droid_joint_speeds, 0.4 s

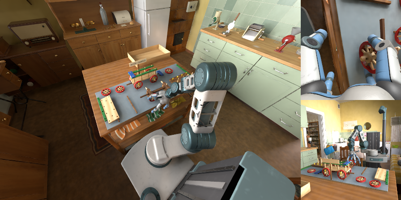R joints 119 -80 17 132 -28 14 31, 341 -244 832, 47 20 -86, 49 -87 6, 139, tips 0 -88 157, 70 0 163, 0 71 163, -88 0 158. Torso joints 528. Base. Camera -4 114 1494, 47 -40 -79, -65 -76 0

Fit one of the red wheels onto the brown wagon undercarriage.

[0.00, 0.00, -0.01, 0.00, 0.00, 0.00, 0.00, 0.14, 0.000, 0.000, 0.000, 0.041, 0.000, -0.005, 0.000, 0.039, -0.005, 0.000, 0.000, 0.000, 0.000, 0.000, 0.000, 0.000]
